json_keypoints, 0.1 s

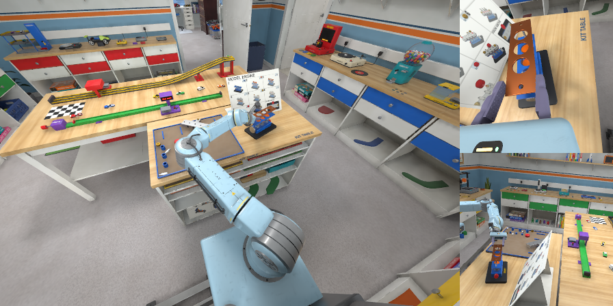R 672 -269 146, 28 -87 -41, -95 -31 -1, 51. Base. Camera 13 157 696, 62 -24 -75, -35 -93 0
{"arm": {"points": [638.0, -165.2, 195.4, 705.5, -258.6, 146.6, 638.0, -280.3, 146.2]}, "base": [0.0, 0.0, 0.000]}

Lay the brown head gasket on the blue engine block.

{"arm": {"points": [638.3, -164.3, 191.4, 701.5, -259.0, 142.6, 642.8, -277.9, 142.2]}, "base": [0.0, 0.1, 0.000]}
